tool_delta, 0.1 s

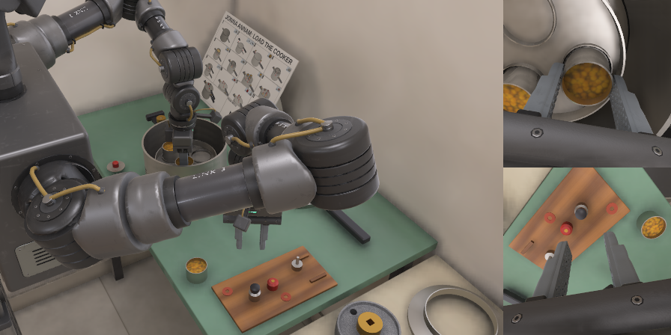R 26 792 754, 0 100 0, -100 0 1, 35. L -146 877 1118, 0 100 0, 5 0 -100, 49. Base. Camera 988, 2 62 78, 100 -3 0

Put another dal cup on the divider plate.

L500500500500500500511 B500500500
